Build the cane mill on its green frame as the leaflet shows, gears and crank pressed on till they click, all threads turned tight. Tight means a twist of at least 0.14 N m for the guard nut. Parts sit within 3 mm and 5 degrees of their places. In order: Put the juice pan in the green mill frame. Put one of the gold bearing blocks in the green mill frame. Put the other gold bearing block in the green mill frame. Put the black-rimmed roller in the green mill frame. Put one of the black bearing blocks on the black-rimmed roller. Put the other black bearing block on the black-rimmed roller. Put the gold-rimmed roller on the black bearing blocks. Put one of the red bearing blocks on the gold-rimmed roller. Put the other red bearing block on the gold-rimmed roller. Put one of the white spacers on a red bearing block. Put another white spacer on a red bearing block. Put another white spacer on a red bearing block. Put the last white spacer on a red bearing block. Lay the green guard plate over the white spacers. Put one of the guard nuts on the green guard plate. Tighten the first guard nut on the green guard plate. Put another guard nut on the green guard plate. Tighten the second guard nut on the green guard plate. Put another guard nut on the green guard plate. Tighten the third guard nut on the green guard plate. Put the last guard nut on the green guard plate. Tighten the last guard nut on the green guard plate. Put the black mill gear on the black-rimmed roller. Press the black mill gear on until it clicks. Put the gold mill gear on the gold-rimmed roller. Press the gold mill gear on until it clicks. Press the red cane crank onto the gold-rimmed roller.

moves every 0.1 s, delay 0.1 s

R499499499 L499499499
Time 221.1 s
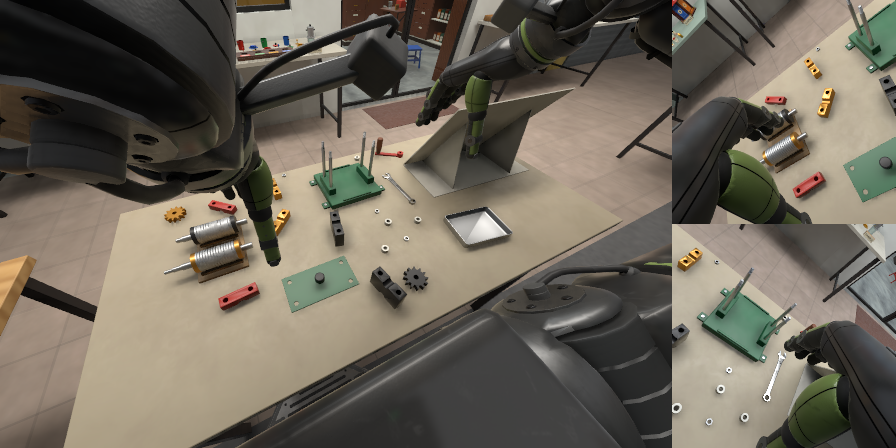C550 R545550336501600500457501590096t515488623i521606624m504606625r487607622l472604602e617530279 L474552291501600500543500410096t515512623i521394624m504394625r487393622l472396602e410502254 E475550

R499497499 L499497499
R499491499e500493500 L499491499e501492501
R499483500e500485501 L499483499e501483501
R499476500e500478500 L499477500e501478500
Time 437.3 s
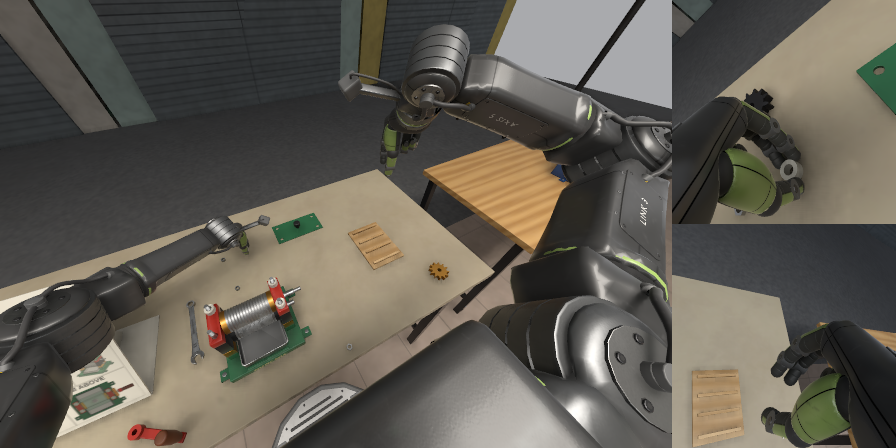C547 R527569351500600499511501599029t515524625i524569626m506569625r490540566l478539559e596545315 L418655358501600500548500412013t515469625i524441625m506440625r490460566l479461559e408579268 E472547

Li499504499r500500497l501500497
L500495498t501491498i499505499r500500497
L500490498r500500497l501499497
L499484499t500492498r500500497
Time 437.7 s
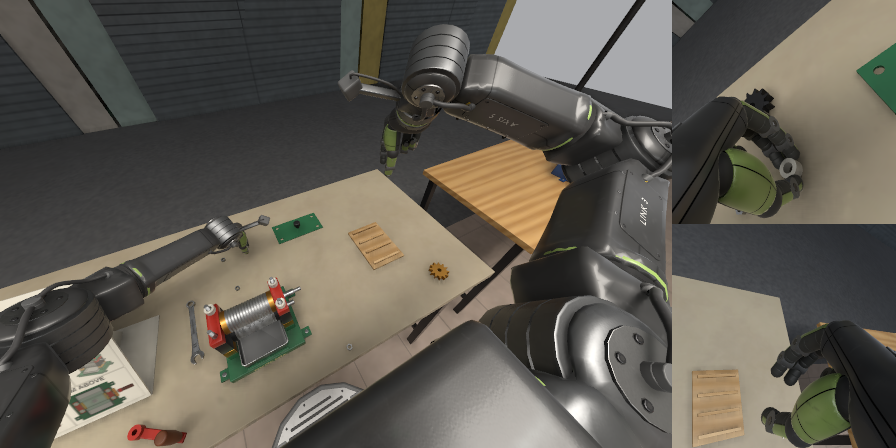C547 R527569351500600499511501599029t515524625i524569626m506569625r490540566l478539559e596545315 L418654358500600500548500412012t515467624i524440625m506440625r490460562l479461556e408579267 E472547

L499481499
L500483499r500499497l500500498
L500487499
L500493498
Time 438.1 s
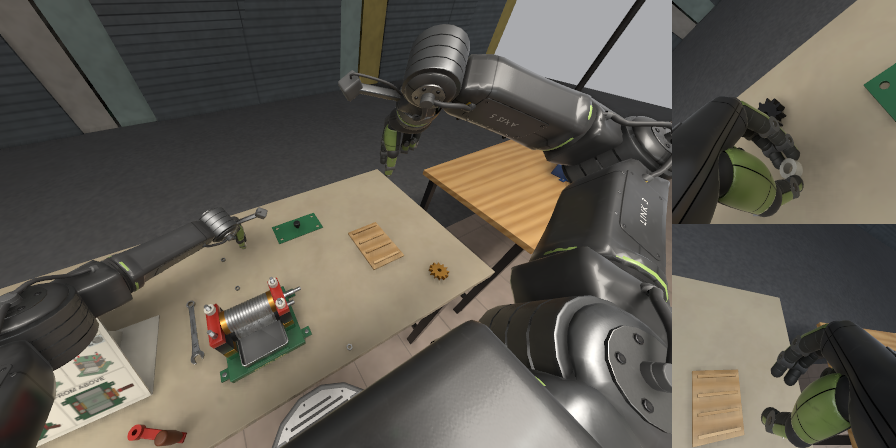C547 R527569351500600499511501599029t515524625i524569626m506569625r490540566l478539559e596545315 L418647358500600500548500412012t515467624i524440625m506440625r490459559l479460553e406575267 E472547

Lr499499498l500499498
hold
hold
L501485490500495501500r500498499l500499499
L503469481500490501500
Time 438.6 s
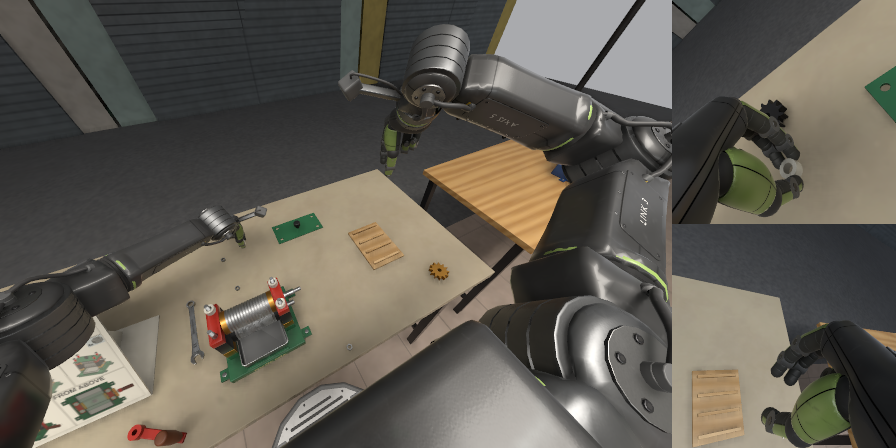C547 R527569351500600499511501599029t515524625i524569626m506569625r490540566l478539559e596545314 L418646358501600500548500412012t515467624i524440625m506440625r490459556l478459551e405574267 E472547

L505457474500487500500
L506450470500484500500
L506445468500483500500
L505446467500482500500
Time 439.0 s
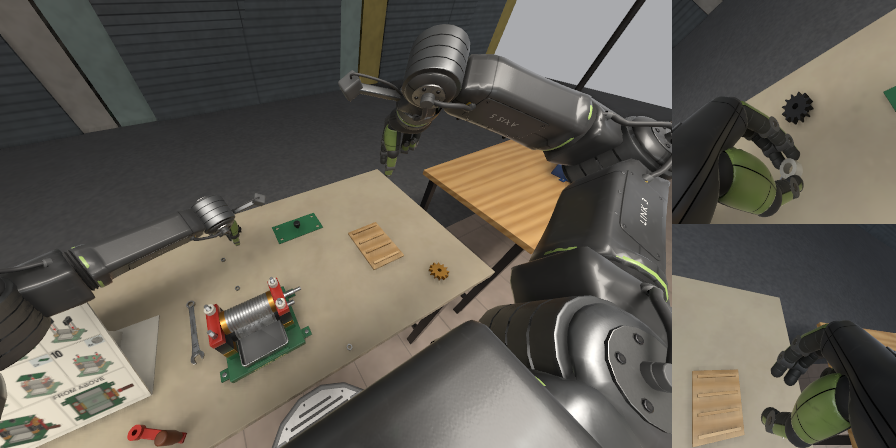C547 R527569351500600499511501599029t515524625i524569626m506569625r490540566l478539559e596545315 L421629348500600501564501423012t515467624i524440625m506440625r490457556l478458551e398565264 E472547

L506451464499481500500
L507459461499479500500
L509471454499474500500e499484499
L511484447499470500500e504478502
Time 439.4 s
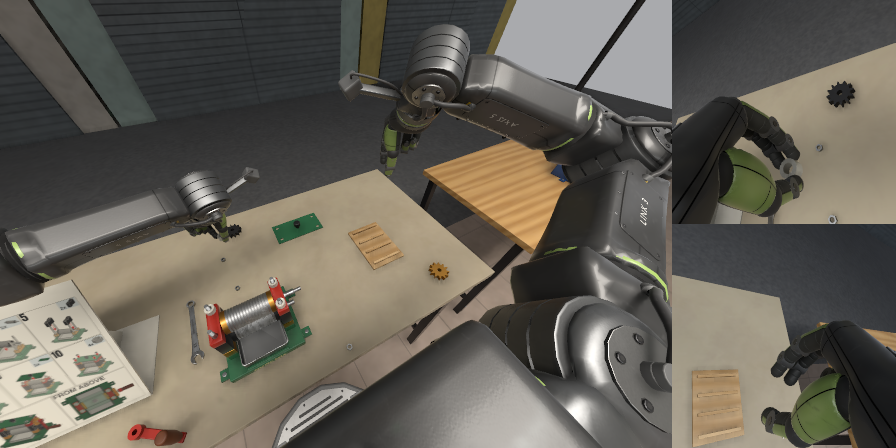C547 R527569351500600499511501599029t515524625i524569626m506569625r490540566l478539559e596545315 L424609334500600501583501445012t515467624i524440625m506440625r490457556l478458551e394554262 E472547

L512493442499468501500e507470503
L511500439499467501500e508469502
L511502439499466501500e510467502
L511506438499466501500e514468503
